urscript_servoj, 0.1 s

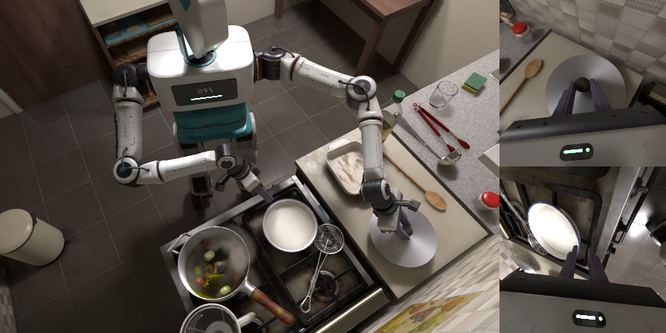R joints 73 8 -82 101 -120 70 -21, 417 160 953, 22 48 -85, -87 -30 -39, 25. L joints 102 50 -119 65 -116 69 86, 625 578 991, 29 57 -77, 88 -47 -1, 36. Torso joints 398. Base. Camera 846 41 1978, -48 7 -88, 16 99 -1
servoj([1.2712, 0.1331, -1.4288, 1.7617, -2.0864, 1.2171, -0.3683]) # right
rq_move(206) # right
servoj([1.7871, 0.8791, -2.0778, 1.1411, -2.0161, 1.2004, 1.5022]) # left
rq_move(183) # left
set_torso([0.398])
set_base([0.000, 0.000, 0.0000])

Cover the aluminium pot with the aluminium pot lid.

servoj([1.1721, 0.3058, -1.3907, 1.9663, -2.1066, 1.1742, -0.2634]) # right
rq_move(182) # right
servoj([1.8594, 0.8953, -2.1010, 1.3149, -2.0340, 1.2017, 1.5012]) # left
rq_move(203) # left
set_base([0.000, 0.000, 0.0002])
